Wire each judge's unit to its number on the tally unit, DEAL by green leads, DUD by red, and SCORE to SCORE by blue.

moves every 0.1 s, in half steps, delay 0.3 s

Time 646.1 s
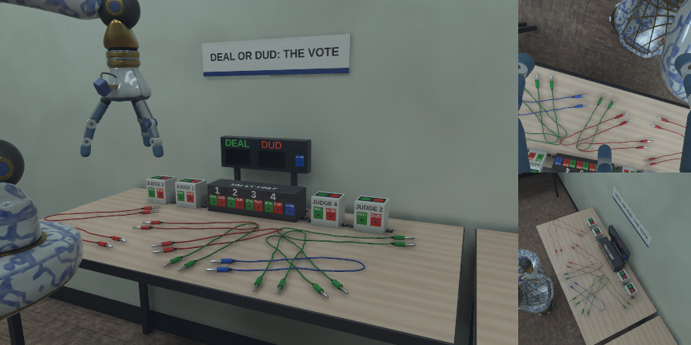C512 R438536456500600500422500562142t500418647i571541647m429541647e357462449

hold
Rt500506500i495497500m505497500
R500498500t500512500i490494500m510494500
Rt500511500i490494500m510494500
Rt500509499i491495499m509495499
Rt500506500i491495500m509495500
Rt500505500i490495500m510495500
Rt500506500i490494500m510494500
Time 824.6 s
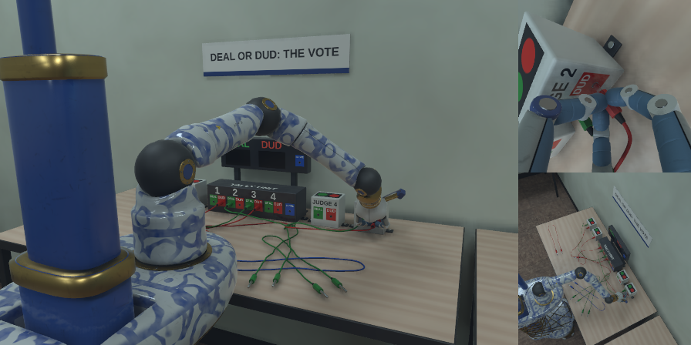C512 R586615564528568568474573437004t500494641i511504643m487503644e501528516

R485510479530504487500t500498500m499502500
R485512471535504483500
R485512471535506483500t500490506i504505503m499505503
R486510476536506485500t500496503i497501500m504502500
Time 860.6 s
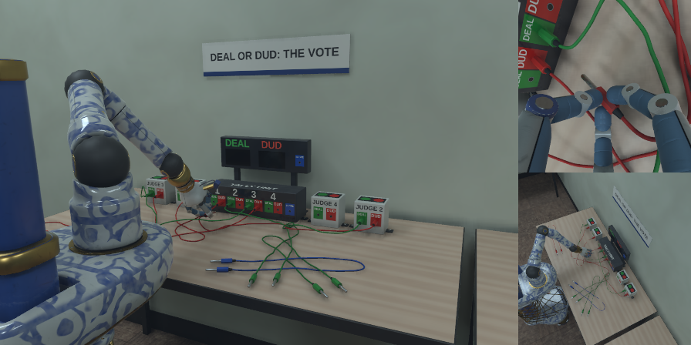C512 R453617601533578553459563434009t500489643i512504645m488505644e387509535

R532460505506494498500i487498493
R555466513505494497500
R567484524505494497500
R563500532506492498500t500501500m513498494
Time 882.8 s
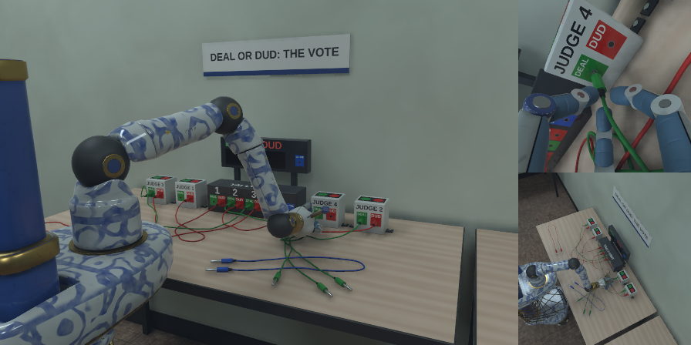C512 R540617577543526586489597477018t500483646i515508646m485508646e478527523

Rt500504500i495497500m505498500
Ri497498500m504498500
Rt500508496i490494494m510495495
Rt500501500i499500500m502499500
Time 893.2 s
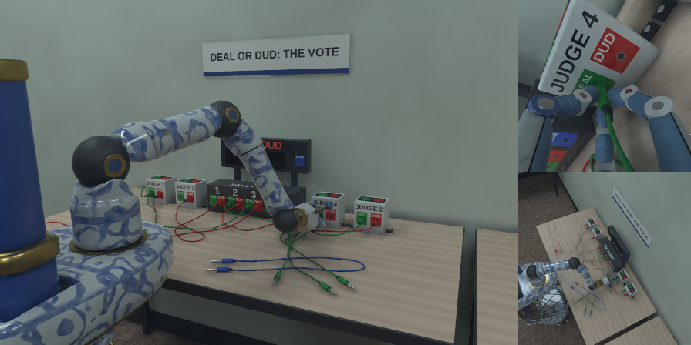C512 R544617586543527586488596476009t500486647i510506647m491505646e476530525

R496500498t500504498i495497497m505497497
Rt500499500i501500500m499500500
Rt500499500i501501500m499501500
R494498492t500499500i501501500m498501500e504494495
R491496484t500501499i499500499m500500499e504488492
R487496475t500498499i501501499m497502500
R486492469t500494499i506504499m493504500
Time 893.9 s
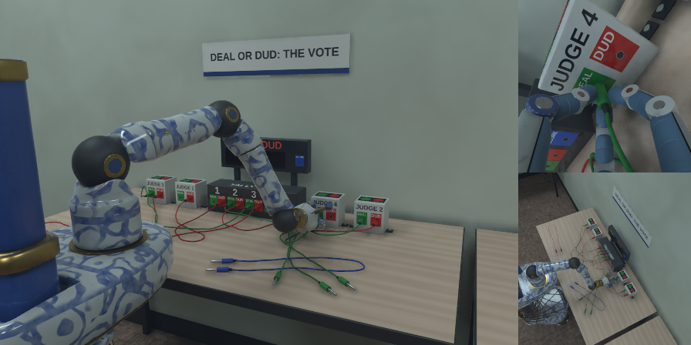C512 R543617585543527586488596476013t500483648i512507647m489506647e477529525

R484474463t500495500
R480456460498502501500t500498500i505503500
R473448458493524505500e448430519
R470450453488546511500e398422549
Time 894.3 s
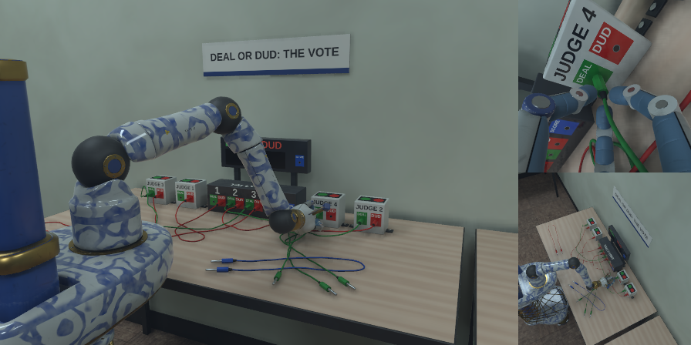C512 R541616579544527586488596476020t500480647i515509646m486508646e476524524

R468462449481562518500e369424554
R470478446475570524500e363430541
R473490446474572533500e375440523
R472496449476572539500
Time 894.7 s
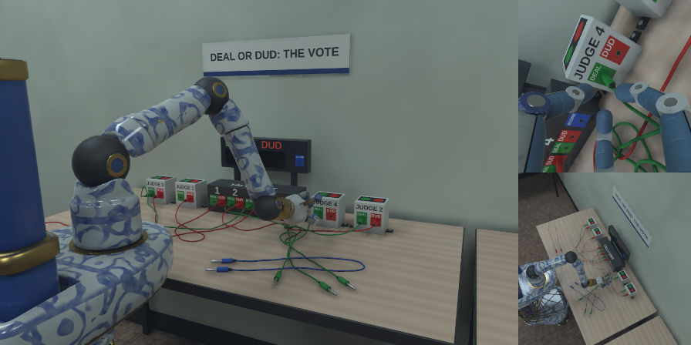C512 R535606569559536572477593473026t500479647i518511646m482510647e458509531

R473498453482572544500e412474510
R474498455487572545500
R475498454493574543500
R475500454499578537500
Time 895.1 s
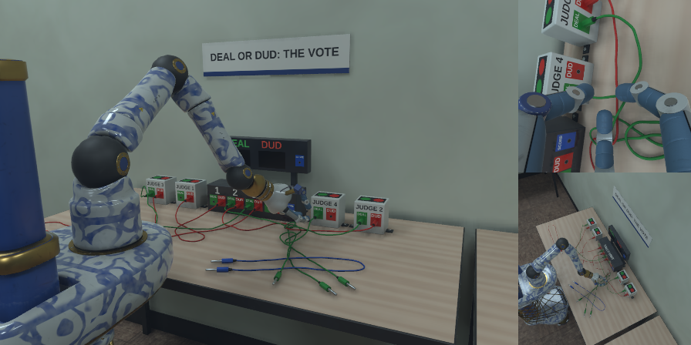C512 R530605556573562528442578478026t500479647i518511646m482510647e437498534

R475500454502580528500
R474500452502582518500
R475502449502582506500
R474502448496582498500
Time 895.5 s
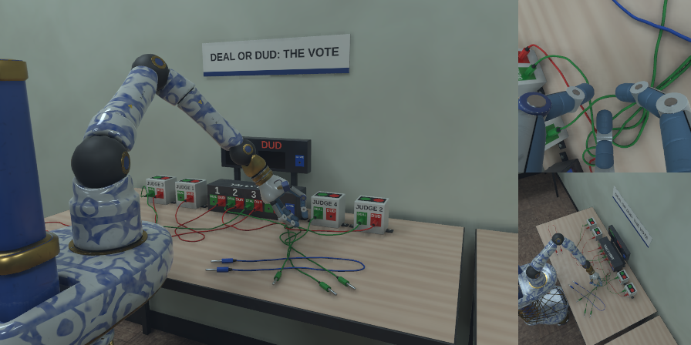C512 R524605545556582490419557516026t500479647i518511646m482510647e427503539

R474502448490582492500
R474504445486582490500
R475504442484580491500e521574520
R474506438485578496500e540562512
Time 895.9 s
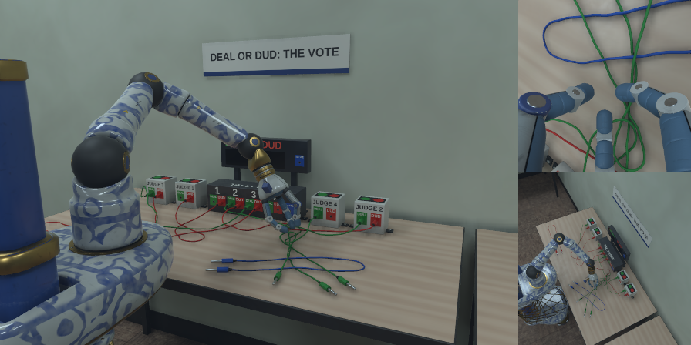C512 R518606533538584461441554560026t500479647i518511646m482510647e424517545

R476512437492574498500e557540502
R477520435498568501500e560526495
R484534445501546502500
R492540460503524501500
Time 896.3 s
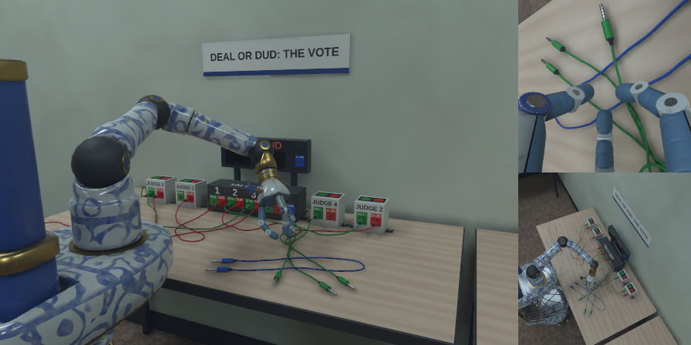C512 R512607519513577438485563576026t500479647i518511646m482510647e431529548

R497526478
R499510491500502500500
hold
hold
